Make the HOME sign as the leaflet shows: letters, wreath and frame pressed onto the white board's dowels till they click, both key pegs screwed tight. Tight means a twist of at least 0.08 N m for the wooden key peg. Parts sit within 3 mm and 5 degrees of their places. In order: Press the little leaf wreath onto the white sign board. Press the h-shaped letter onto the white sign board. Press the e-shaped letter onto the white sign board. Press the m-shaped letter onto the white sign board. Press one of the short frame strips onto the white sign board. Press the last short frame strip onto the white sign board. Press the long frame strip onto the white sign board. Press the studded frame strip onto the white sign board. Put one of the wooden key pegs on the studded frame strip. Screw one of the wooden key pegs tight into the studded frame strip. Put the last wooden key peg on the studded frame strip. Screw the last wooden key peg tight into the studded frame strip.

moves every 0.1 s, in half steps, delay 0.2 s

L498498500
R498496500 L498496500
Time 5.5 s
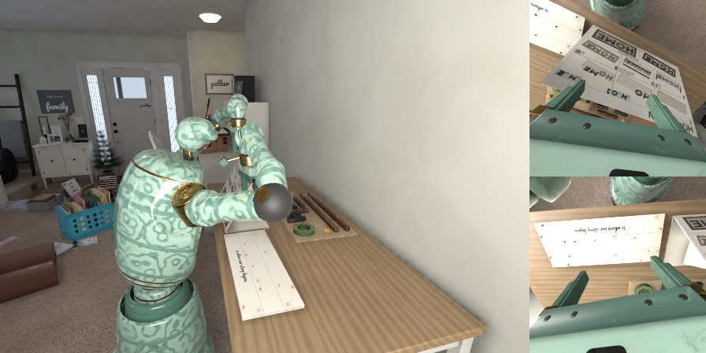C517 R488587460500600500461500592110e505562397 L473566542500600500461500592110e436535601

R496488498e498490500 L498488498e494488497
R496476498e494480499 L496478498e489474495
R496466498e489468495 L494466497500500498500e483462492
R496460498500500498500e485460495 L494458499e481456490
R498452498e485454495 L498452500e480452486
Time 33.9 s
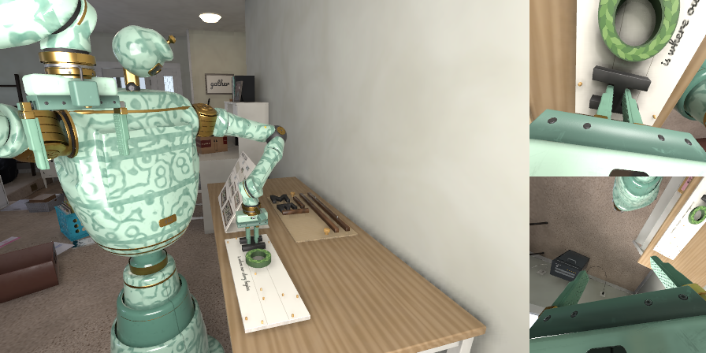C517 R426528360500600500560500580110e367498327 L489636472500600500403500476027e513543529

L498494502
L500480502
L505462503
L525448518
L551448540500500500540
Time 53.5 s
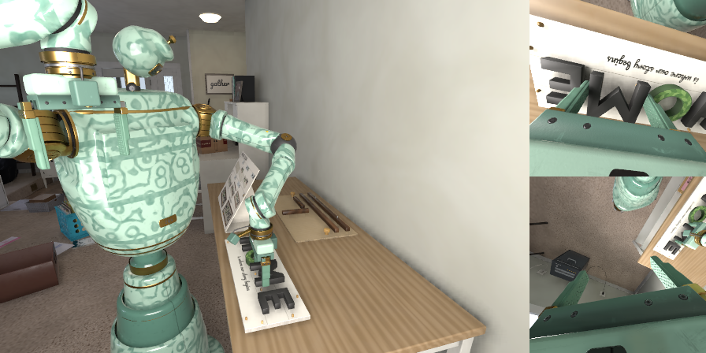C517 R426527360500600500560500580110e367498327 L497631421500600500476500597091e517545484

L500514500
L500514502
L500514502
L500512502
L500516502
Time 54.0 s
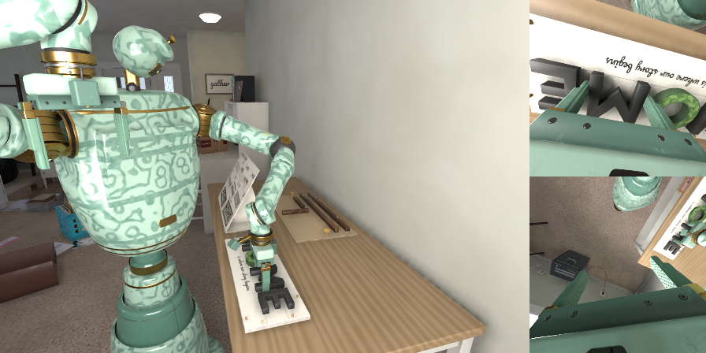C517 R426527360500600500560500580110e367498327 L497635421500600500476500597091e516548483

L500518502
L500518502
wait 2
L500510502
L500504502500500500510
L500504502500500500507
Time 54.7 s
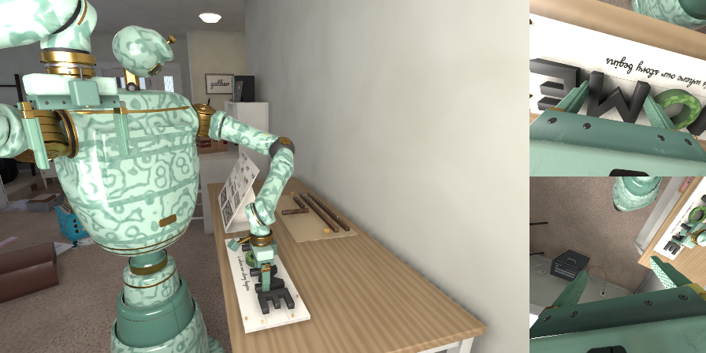C517 R426527360500600500560500580110e367498327 L497635421500600500476500597091e516548483

hold
hold
L500494502
L500478500
L501460504500498500500
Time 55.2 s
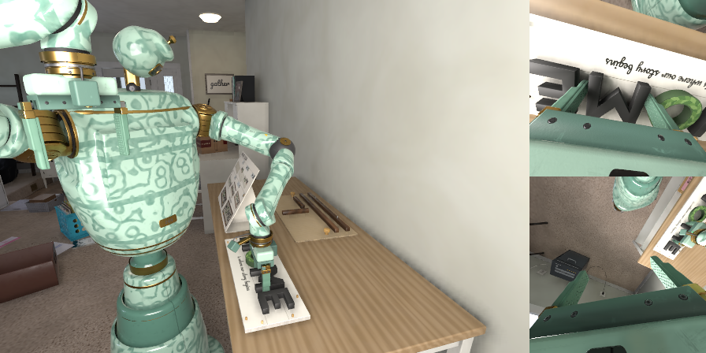C517 R426527360500600500560500580110e367498327 L497636421500600500476500597098e516548483

L509448533500490502500
L520448566500482502460
L530466599500474500460
L536486618500466500460
L537498629500464500472
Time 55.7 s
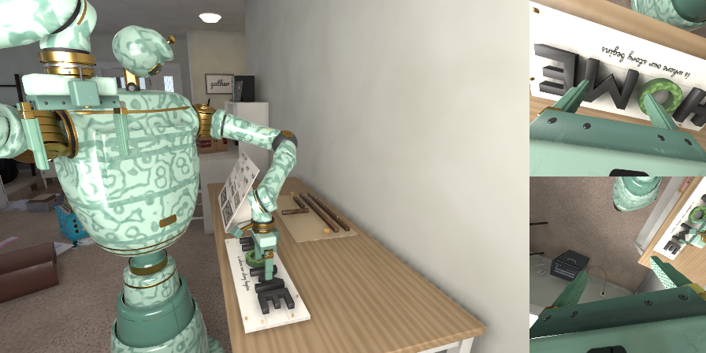C517 R426527359500600500560500580110e367498327 L500625429500600500468500595068e520541497

L539502629502464500500
L539502629502464500500
L539500629502464500500
L539498629502464500500
L538500627500464500500
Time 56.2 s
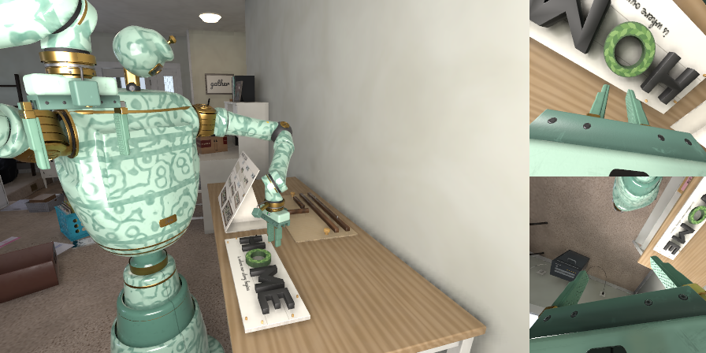C517 R426527360500600500560500580110e367498327 L511625462500600499439500579030e514536531

L540500627500464500500
L540500627502464500500
L540498627502462500500
L538498625502464498500
L538500627500464498500
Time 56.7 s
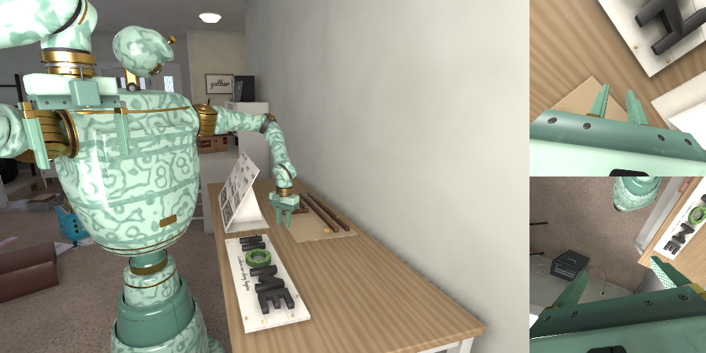C517 R426527360500600500560500580110e367498327 L521625495499600500417500556030e498529554

L540500627500464500500
L540498627500464500500
Re502500500 L540498627502464500500e466492523
L540500627502464500500
L538500625500464500500
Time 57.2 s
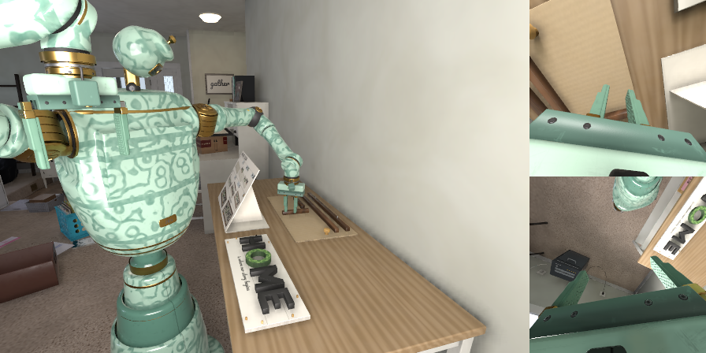C517 R426527360500600500560500580110e367498327 L532625528500600499403500526030e486524564

L538500627500464500500
L538498625502464498500
L536498614502468498500
L532500599502472498500
L523506575500478500500
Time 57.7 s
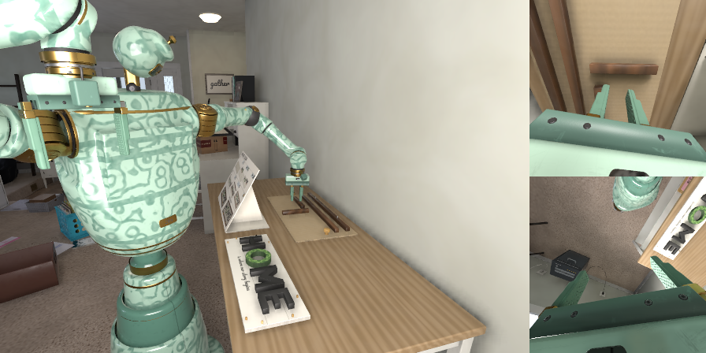C517 R426527360500600500560500580110e367498327 L542625561500600500400500493030e486524564

L516512549500486500500
L509512524
L502510509
L498506502
L498504500
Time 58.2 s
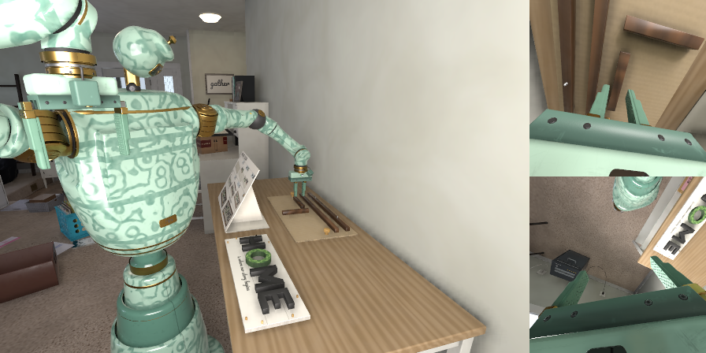C517 R426527360500600500560500580110e367498327 L547627575500600499402500480030e491527560

L500502498
hold
hold
hold
hold
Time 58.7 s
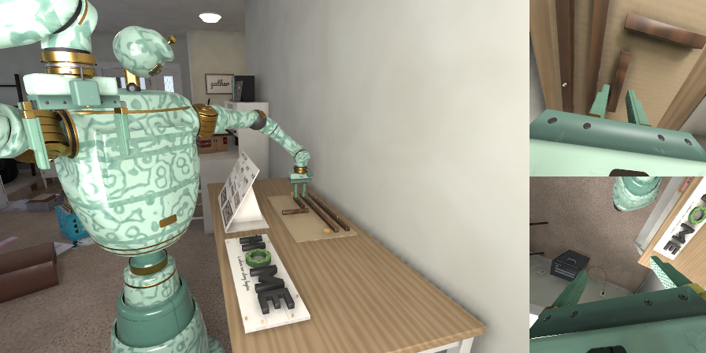C517 R426527360500600500560500580110e367498327 L547628575500600500402500480030e492528560

hold
hold
L500498500
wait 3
L499516504500498500500
L497532505
L497542505
L499538504502500498500
L500524500
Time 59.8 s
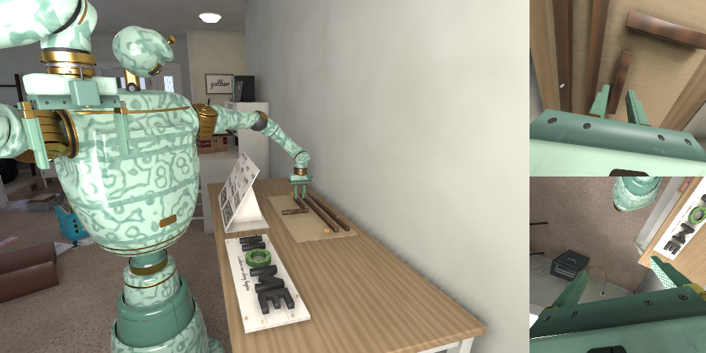C517 R426527360500600500560500580110e367498327 L547632576500600499402500479030e495530557

hold
hold
L500498502500500500470
hold
hold
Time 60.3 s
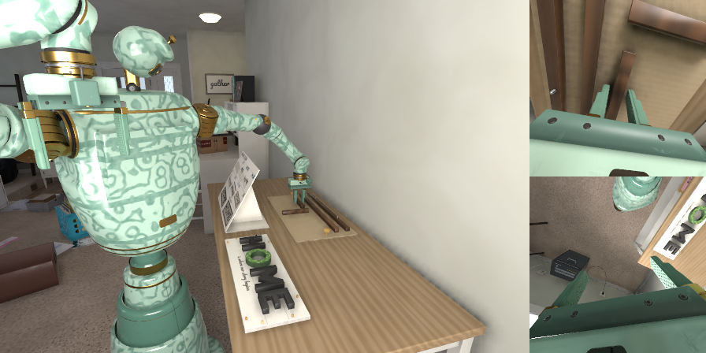C517 R426527360500600500560500580110e367498327 L547636576500600501402500479030e497532555

L498500500
hold
hold
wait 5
L498482500
L497462495
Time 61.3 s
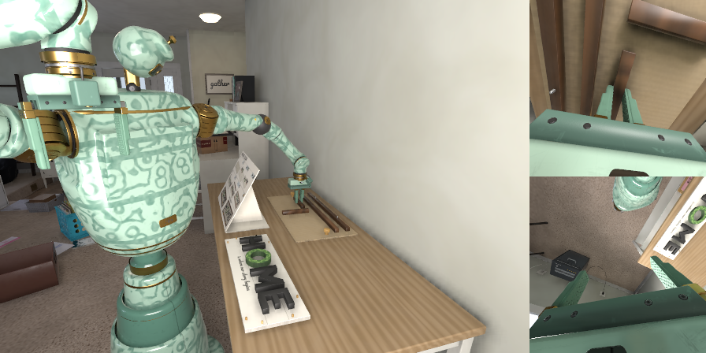C517 R426527360500600500560500580110e367498327 L547636576500600501402500479017e497532555

L492444472498506502500
L489442440498514502500
L483460408500522500500
L478484385500526500500
L476498374500528500500
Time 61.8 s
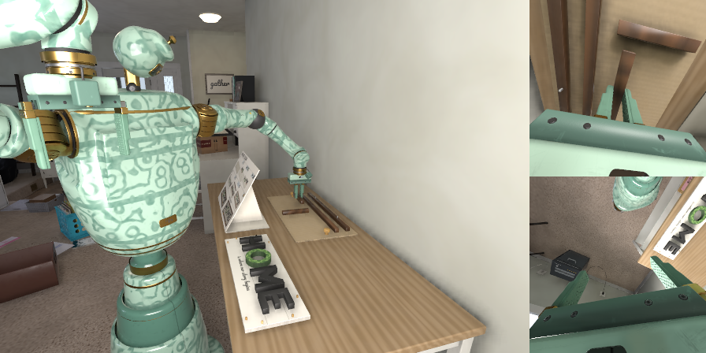C517 R426527360500600500560500580110e367498327 L545625568500600500401500485017e487524564

L475502372500530502500
L475502372498530502500
L472502373498528502500
L472500373498528500500
L475500372500530500500
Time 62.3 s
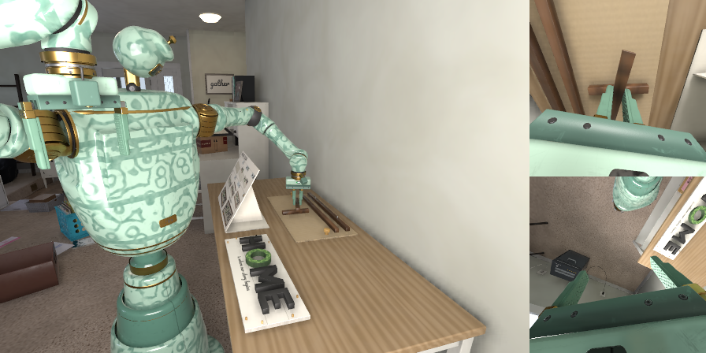C517 R426527360500600500560500580110e367498327 L538625536500600500401500511017e489524562

L474500374500530500500
L474502374500530502500
L476502376500528502500
L476502374500528500500e554524438
L474500374498528500500e554524430
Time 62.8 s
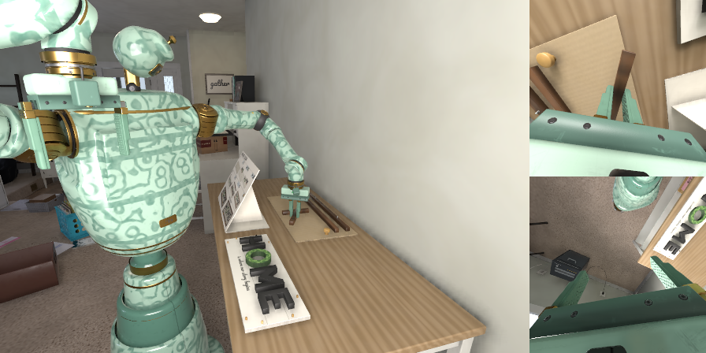C517 R426527360500600500560500580110e367498327 L531625503500600500407499537017e500531552

L474498374498530500500e554522420
L474500374498530500500
L476500374500530500500
L476500374500528500500
L474500376498528500500
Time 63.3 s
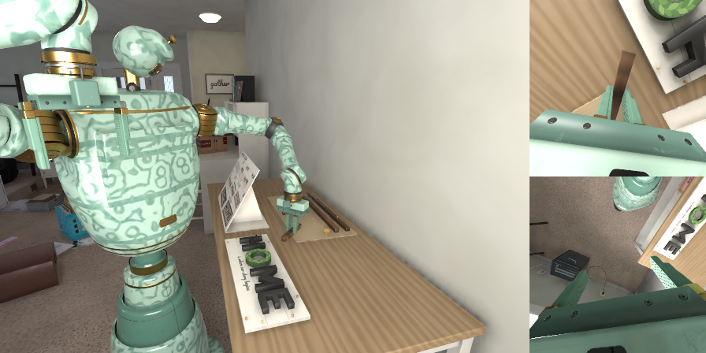C517 R426527360500600500560500580110e367498327 L525625470500600500420500560017e514537531

L474500376498528500500
L474500376500530500500
L474500374500530500500
L474500374498530500500
L474500374498528500500
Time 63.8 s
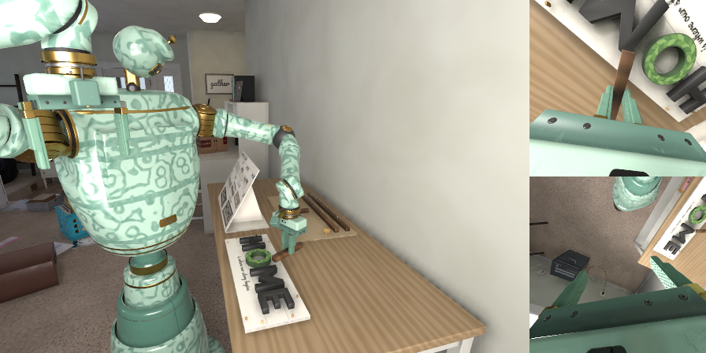C517 R426527360500600500560500580110e367498327 L518626437500600501438499578017e520542501

L476500374498528500500
L476500374498530500500
L476500376498530500500
L478498387498526500500
L481500402498522500500
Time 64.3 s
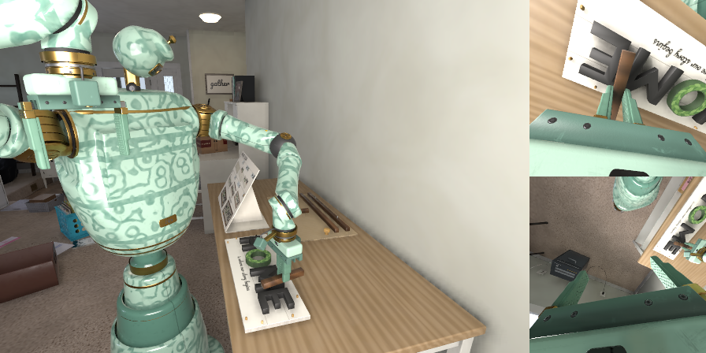C517 R426527360500600500560500580110e367498327 L511626405499600501461499592017e513544469

L487506428498516500500
L492510453498510498500
L498512479498506498500
L501510496
L502508502
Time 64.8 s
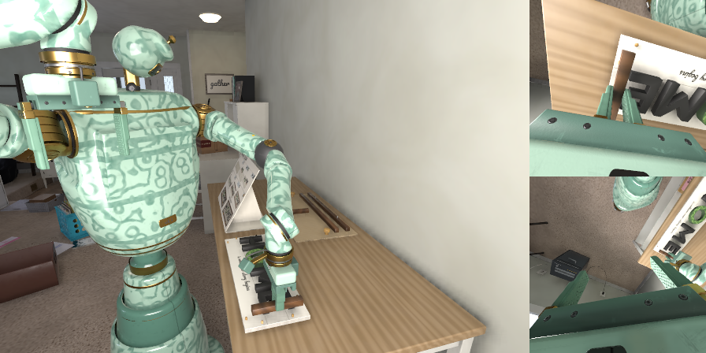C517 R426527359500600500560500580110e367498327 L507627384500600500475500597017e502546452

hold
L500502500
hold
hold
hold
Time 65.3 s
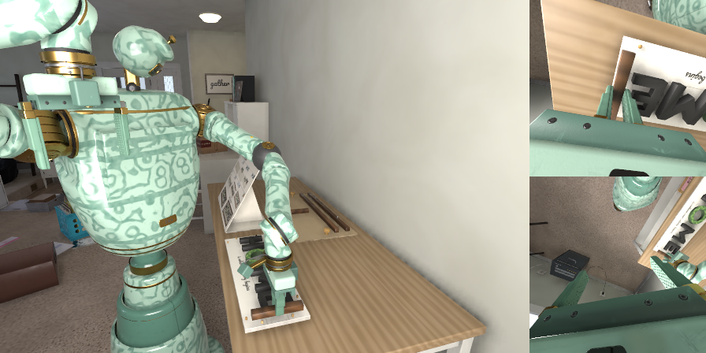C517 R426527360500600500560500580110e367498327 L507629384500600500476500597017e502547452

hold
hold
L502498502
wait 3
L500506500
L500512500
L500516500
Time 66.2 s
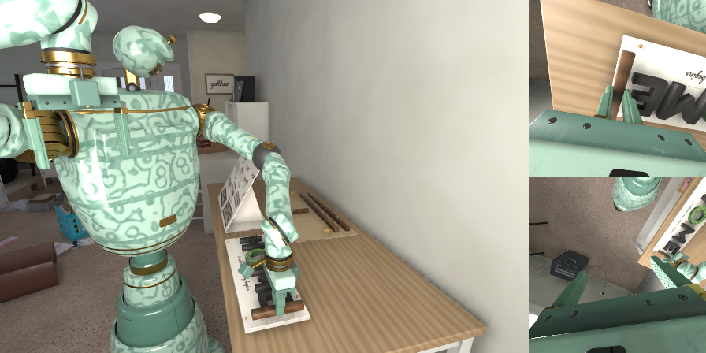C517 R426527360500600500560500580110e367498327 L507629385500600500476500597017e502547452

L500514502
L500514502500498500500
L500514500
L500516502
L502516502
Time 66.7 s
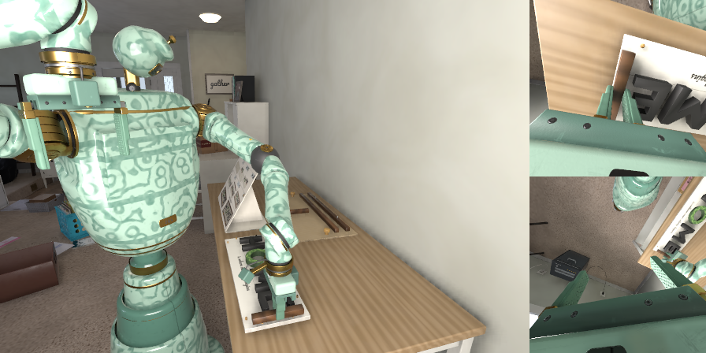C517 R426527360500600500560500580110e367498327 L507633384500600500475500597017e500550451

L502516502
L502520502
hold
hold
hold
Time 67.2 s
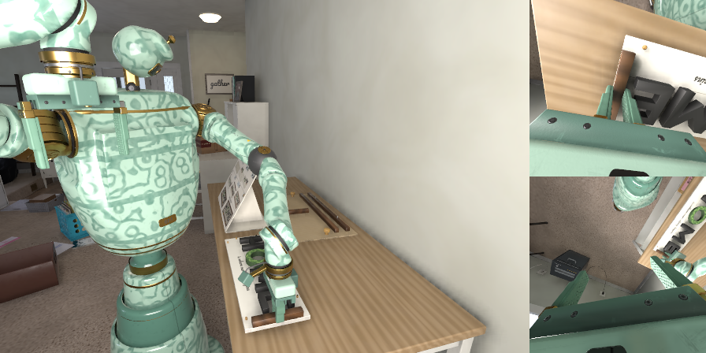C517 R426527360500600500560500580110e367498327 L507634384500600500475500597017e499551451

L501510504
L501504504502500500510
L501502504502500500506
hold
hold
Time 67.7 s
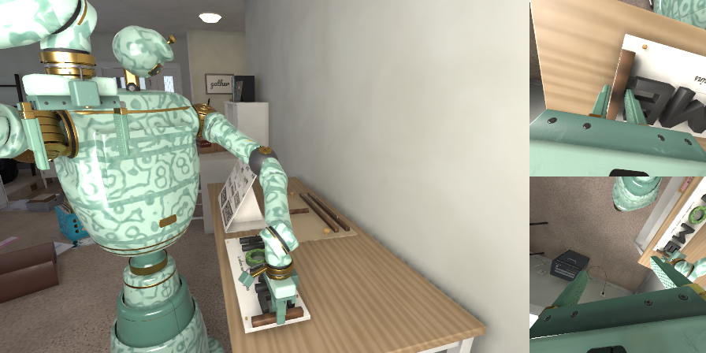C517 R426528359500600500560500580110e367498327 L508635384500600500475500597023e500551451

L500496500
L500480500
L501462504
L509450533500496500500
L518450569500492502507
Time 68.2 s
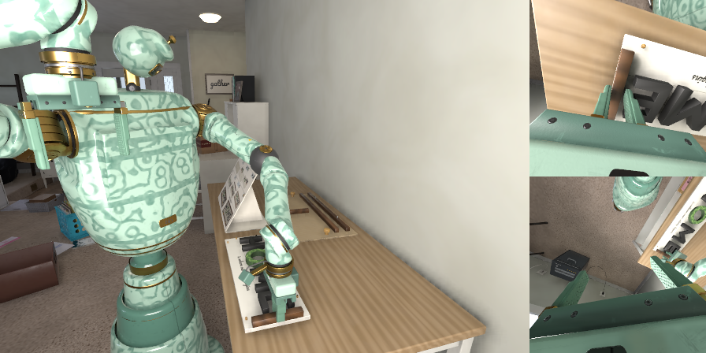C517 R426527359500600500560500580110e367498327 L508631385500600500475500597023e502548452

L527468602500488502500
L531488621500486500500
L533500630502484500500
L533498630502484502500e534494624
L533500630502484502500
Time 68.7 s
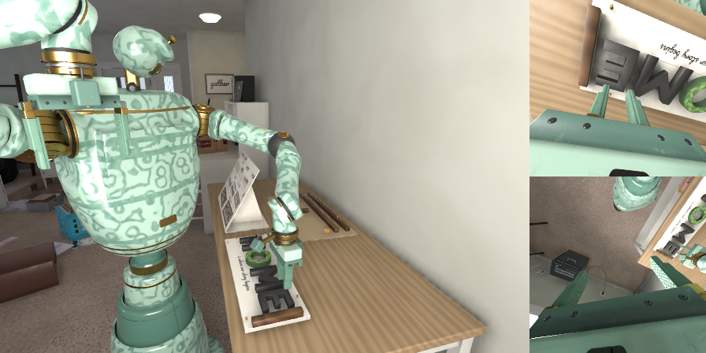C517 R426527360500600500560500580110e367498327 L515624410501600500465500594030e517541477

L533500632500482500500
L533502632502484500500
L533500630502484500500
L531500630502484502500
L531500630502484502500
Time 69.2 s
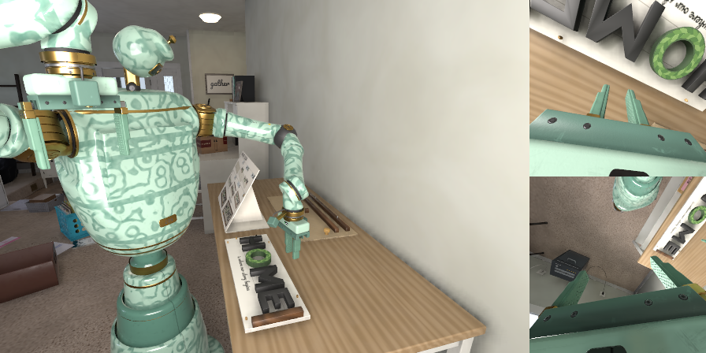C517 R426527360500600500560500580110e367498327 L524624443500600500452500588030e520538509

L533502630502484500500
L533500628500484500500
L531500628500484500500
L531500621502484500500
L528500606502486500500
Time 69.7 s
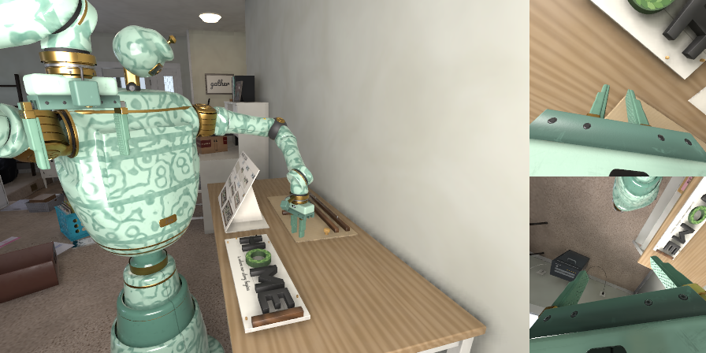C517 R426527360500600500560500580110e367498327 L532624476500600499440500580030e511534537

L522500587502490500500
L515498561500494500500
L508498537500496500500
L504500517
hold
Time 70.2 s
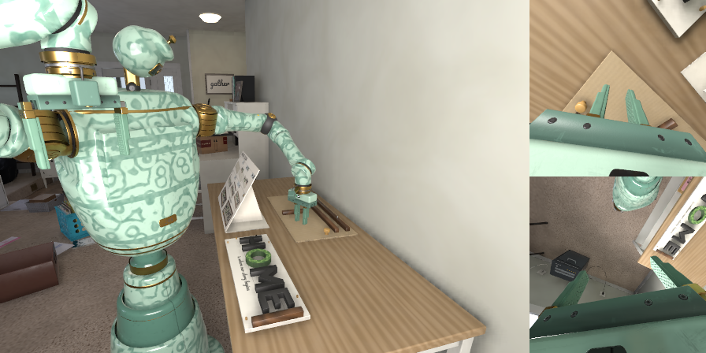C517 R426527360500600500560500580110e367498327 L538624496499600500434500575030e504531548

hold
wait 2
B500500499
B495504493
B488510481
B480517468
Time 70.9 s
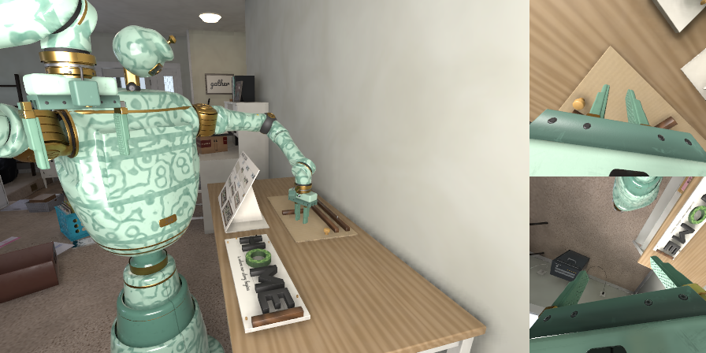C517 R426528360500600500560500580110e366498328 L538624496499600500434500575030e504531548

B474523457
B470527451
B469528448
B470527450
B473524457
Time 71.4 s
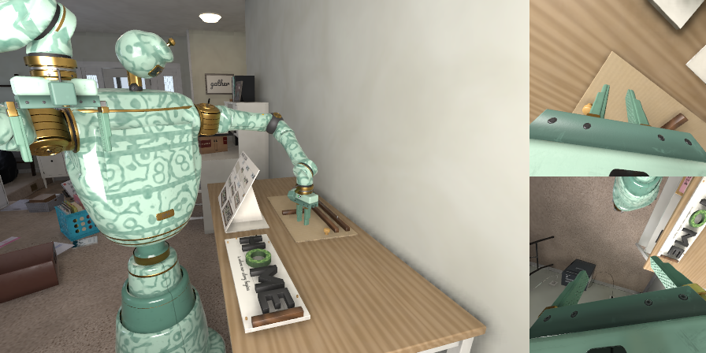C517 R407527374500600500572500570110e344498351 L539624492499600500446500584030e513531549

B479518467
B488510480
B493505490
B490506486
B480510473
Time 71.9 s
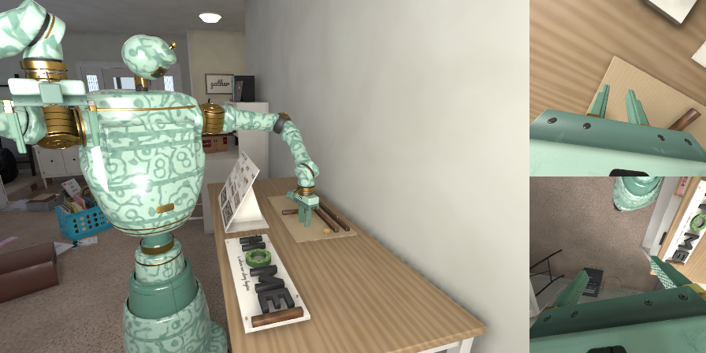C517 R396527386500600500578500562110e331498369 L540624489499600500455500589030e520531548

B470515459
B463520450
B460522445
B461521446
B466518452
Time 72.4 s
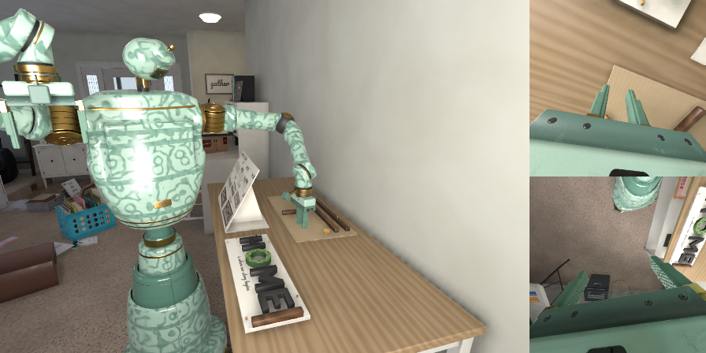C517 R378527404500600500587500550110e311498397 L535624485499600500468500595030e524531546

B474514463
B484508479
L501500498
hold
hold
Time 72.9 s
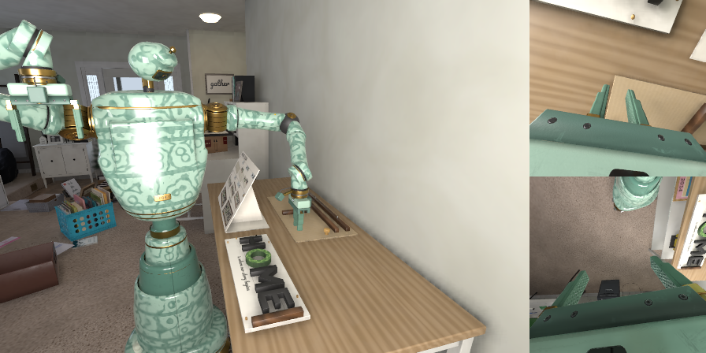C517 R367527419500600500592500540110e300498419 L532624483499600500479500598030e528531544

hold
hold
L502500512
L503500529
L505500557
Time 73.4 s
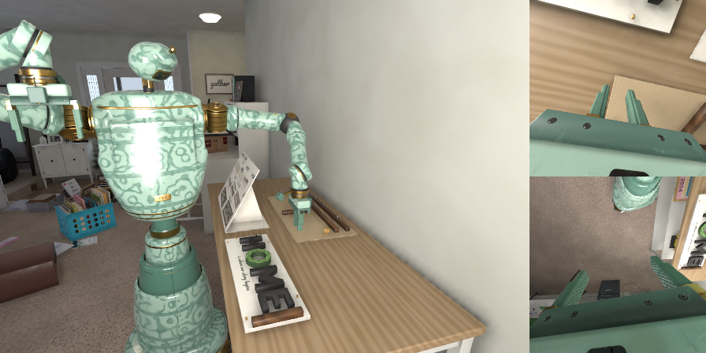C517 R367527418500600500592500540110e300498419 L532624483499600500479500598030e527530545

L507498584
L512498605
L513500615
L512500620500502500500
L512500620
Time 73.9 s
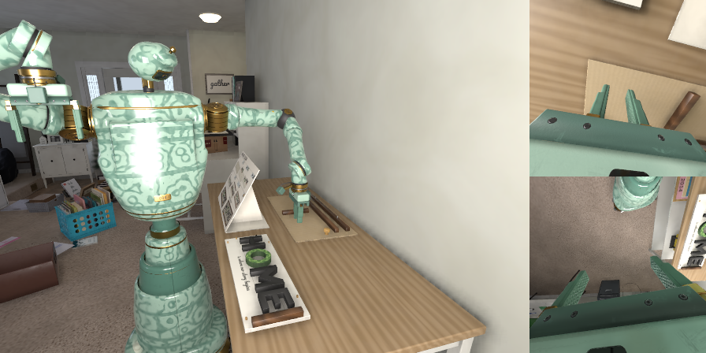C517 R367527418500600500592500540110e300498419 L535624505500600500479500598030e523525562

L513500622e457468572
L511500618e457472564
L510498606e460478552
L510500591e466482540
L506504567
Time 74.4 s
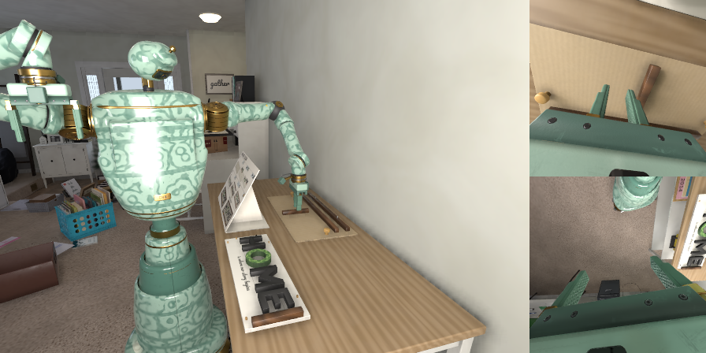C517 R367527418500600500592500540110e300498419 L538625535500600500480500598030e512517579

L505510542
L503512522
L500510508
L500508500
L500504500
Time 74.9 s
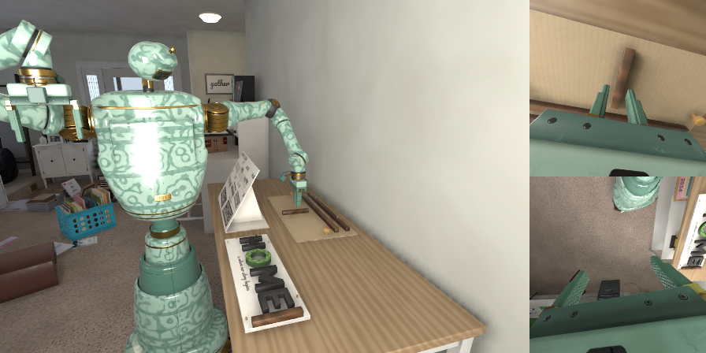C517 R367527418500600500592500540110e300498419 L540627545500600500480500598030e509516582

L500502500
hold
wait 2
L495506504
L490516507
L490528507
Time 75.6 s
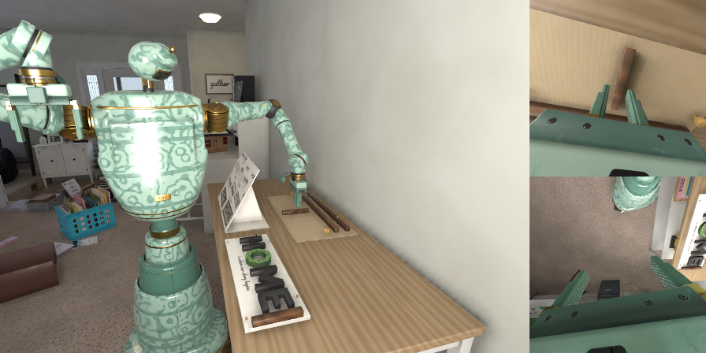C517 R367527418500600500592500540110e300498419 L540628545500600500480500598030e510517582

L495534504
L499532503
L499526503
L498514501
hold
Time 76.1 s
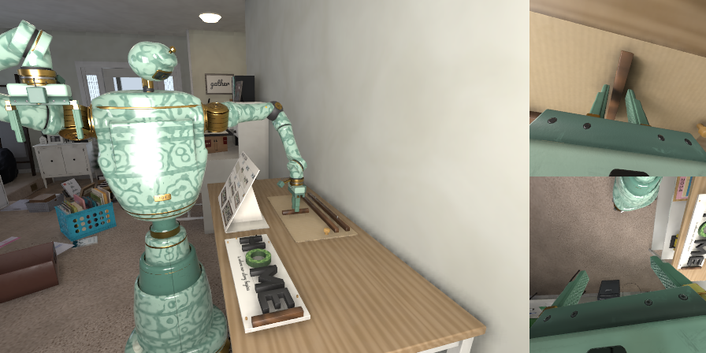C517 R367527418500600500592500540110e300498419 L538635547500600500480500598030e513520578

hold
L501498502500500500470
hold
hold
hold
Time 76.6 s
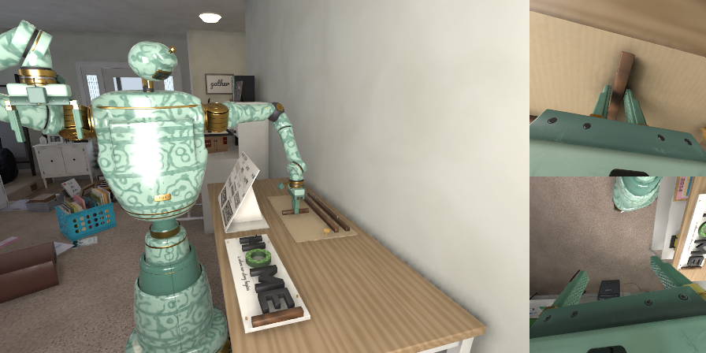C517 R367527418500600500592500540110e300498419 L538636547500600500480500598017e513520578

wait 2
L499480498
L498460494e479486525
L498444473
L499442442500498500500
L499462408
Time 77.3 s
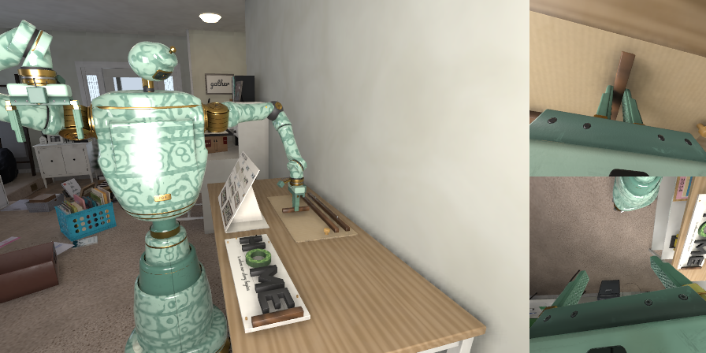C517 R367527418500600500592500540110e300498419 L538631546500600500480500598017e510517581

L497486384500498500500
L498500371
L495502370
L496502371500498500500
L492500375
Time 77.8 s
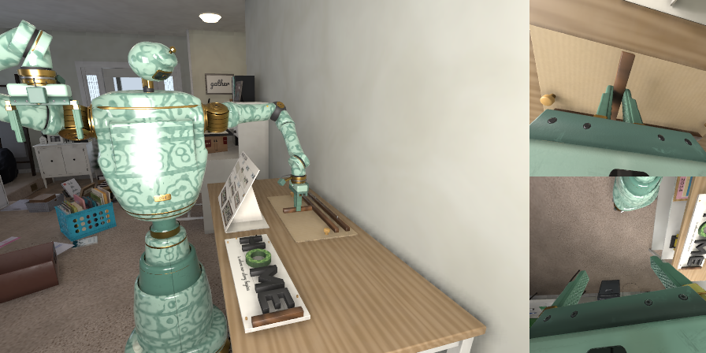C517 R367527418500600500592500540110e300498419 L537625519500600500478500598017e519522568

L473500381497498499500
L450500392
L420500416
L394498443500500500500e511516448
L381498461e508514451
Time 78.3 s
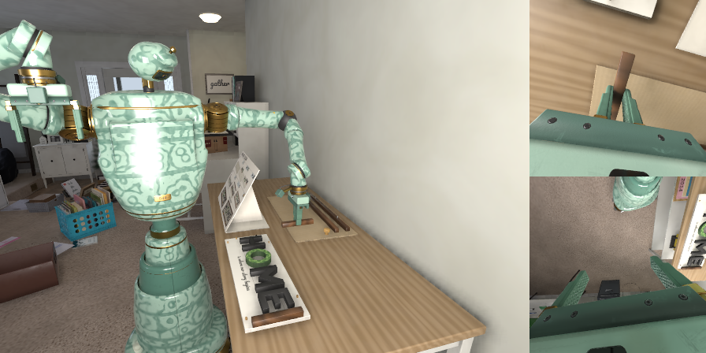C517 R367527418500600500592500540110e300498419 L529625489500600500477500597017e527530549

L378498471e507514448
L374502478e504524446
L376500486e501528443
L392502510e498526461
L414502533e497520482
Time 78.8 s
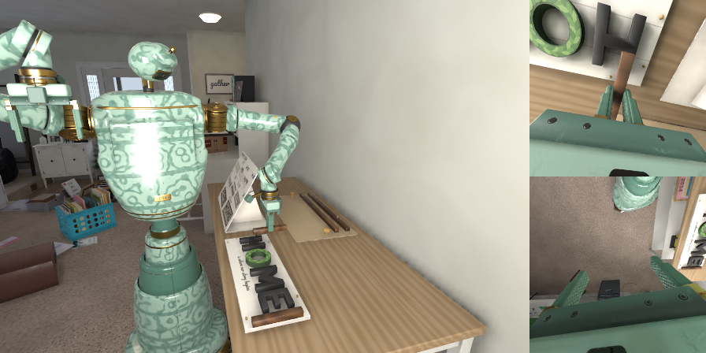C517 R367527418500600500592500540110e300498419 L498625480500600500477500597017e528535535

L442508541e497514499
L466512532
L484514517
L494510506
L501506502
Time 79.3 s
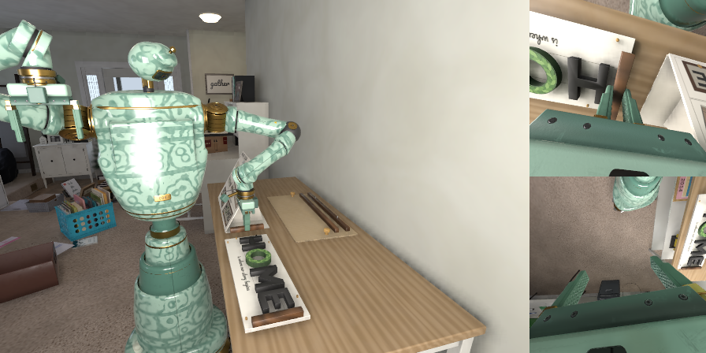C517 R367527418500600500592500540110e300498419 L481627487500600500477500597017e527539533

L503504501
hold
L500500500
hold
hold
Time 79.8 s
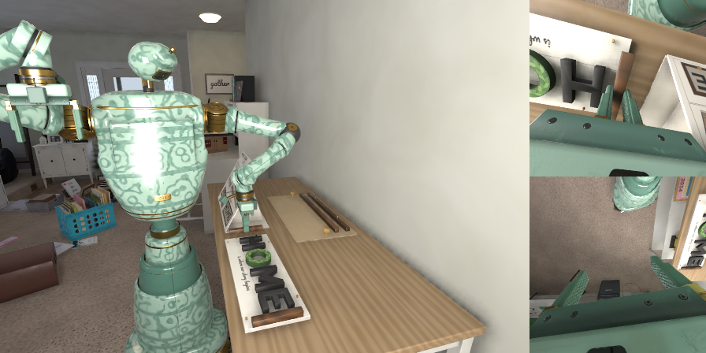C517 R367527418500600500592500540110e300498419 L481629487500600500477500597017e527540533

L499512498500498500500
L501522496
L501522496
L501516497
L500514500
L501514502
